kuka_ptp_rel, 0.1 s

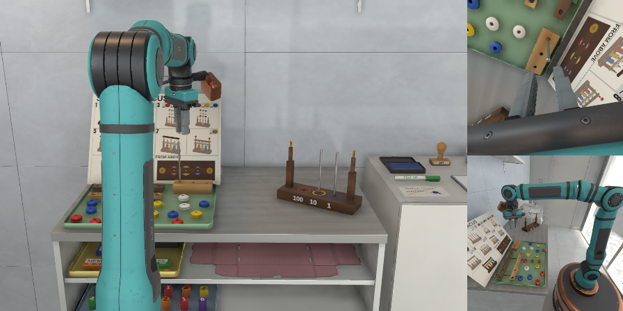R joints -13 6 93 0 81 49, 701 141 202, 0 -1 -100, 60 80 0, 23. Camera -658 -412 599, 91 27 -31, 28 -96 0

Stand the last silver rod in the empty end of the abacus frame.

PTP_REL {A1 -0.10, A2 0.02, A3 0.02, A4 0.00, A5 -0.04, A6 0.11}
